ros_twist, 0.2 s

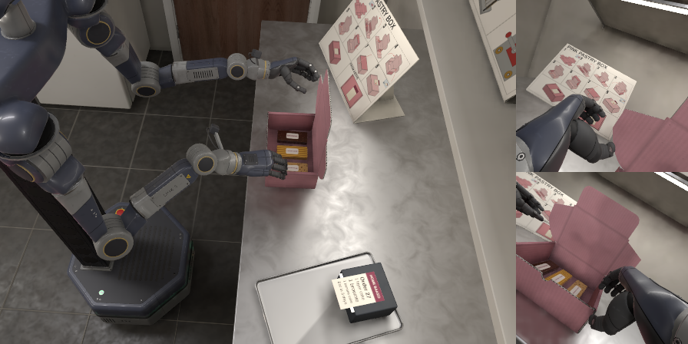R 575 -15 95, 40 20 -89, 90 12 43, 51, tips 15 14 125, 21 79 126, 4 80 125, -13 79 122, -28 82 110. L 692 292 147, 78 -53 -33, -61 -77 -21, 50, tips 15 -15 124, 21 -79 126, 4 -80 125, -12 -80 121, -28 -82 109. Base. Camera 540 -717 1130, 0 56 -83, 100 3 2

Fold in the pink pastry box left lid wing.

right_twist: {linear: {x: 0.009, y: -0.003, z: -0.068}, angular: {x: 0.00, y: 0.00, z: 0.00}}
right_gripper: {position: 0.051}
right_thumb: {thumb_x: 0.000, thumb_y: 0.000, thumb_z: 0.000}
right_index: {index_x: 0.000, index_y: 0.000, index_z: 0.000}
right_middle: {middle_x: 0.000, middle_y: 0.000, middle_z: 0.000}
right_ring: {ring_x: 0.000, ring_y: 0.000, ring_z: 0.000}
right_little: {little_x: 0.000, little_y: 0.000, little_z: 0.000}
left_twist: {linear: {x: 0.103, y: -0.123, z: 0.004}, angular: {x: -0.13, y: -0.18, z: 0.17}}
left_gripper: {position: 0.049}
left_thumb: {thumb_x: 0.000, thumb_y: 0.000, thumb_z: 0.000}
left_index: {index_x: 0.000, index_y: 0.000, index_z: 0.000}
left_middle: {middle_x: 0.000, middle_y: 0.000, middle_z: 0.000}
left_ring: {ring_x: 0.000, ring_y: 0.000, ring_z: 0.000}
left_little: {little_x: 0.000, little_y: 0.000, little_z: 0.000}
cmd_vel: {linear: {x: 0.000, y: 0.000}, angular: {z: 0.00}}
